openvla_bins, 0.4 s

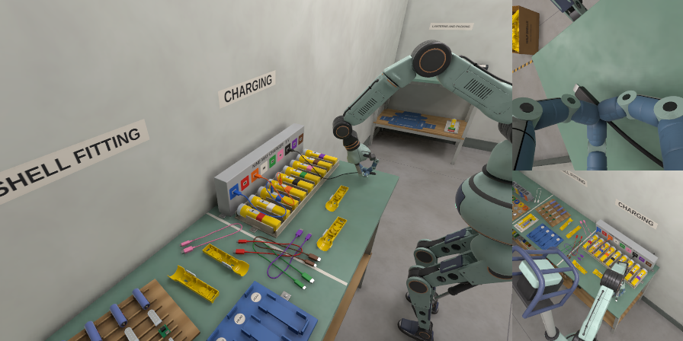R 483 10 1151, 58 72 39, -81 44 38, 0, tips 0 -6 131, 9 4 133, -8 4 133. Base. Camera 679, -4 -85 -53

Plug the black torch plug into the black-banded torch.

128 127 128 128 128 128 0 128 128 128 128 128 128 128 128 128 128 128 128
